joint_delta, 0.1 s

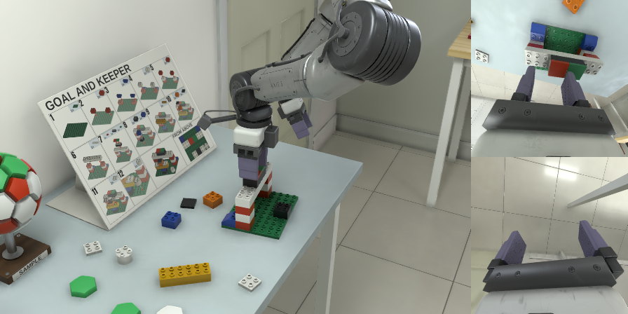R joints -48 1 3 86 25 -66 1, -101 -195 684, -37 36 -85, 37 90 22, 94. L joints 3 70 -67 130 27 -64 38, 173 318 886, 0 0 -100, -51 -86 0, 48. Torso joints 522. Base. Camera 393 1302 1492, -16 -85 -50, -98 19 -1

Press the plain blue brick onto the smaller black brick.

R500500500500500500500500 L559463521456572473446500 B500500500
